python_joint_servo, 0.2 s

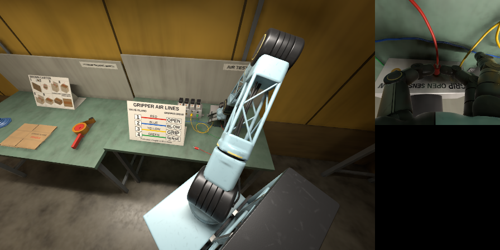R joints 71 45 16 116 -16 -2 -95, 464 -557 864, 36 -24 -90, 65 75 6, 9, tips 0 -18 158, 30 95 176, 0 14 160, -30 94 176. Torso joints 561. Base. Camera 1 155 1709, 52 -41 -75, -62 -78 0
arm.servo_j([1.238, 0.788, 0.273, 2.019, -0.273, -0.042, -1.649])
arm.gripper.move(0.009)
arm.move_thumb(0.000, -0.018, 0.158)
arm.move_index(0.030, 0.095, 0.176)
arm.move_middle(0.000, 0.014, 0.160)
arm.move_ring(-0.030, 0.094, 0.176)
torso.move(0.561)
base.move(0.000, 0.000, 0.000)

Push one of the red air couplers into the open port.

arm.servo_j([1.238, 0.788, 0.273, 2.016, -0.273, -0.042, -1.649])
arm.gripper.move(0.000)
arm.move_thumb(0.000, 0.000, 0.147)
arm.move_index(0.030, 0.094, 0.176)
arm.move_middle(0.000, -0.014, 0.140)
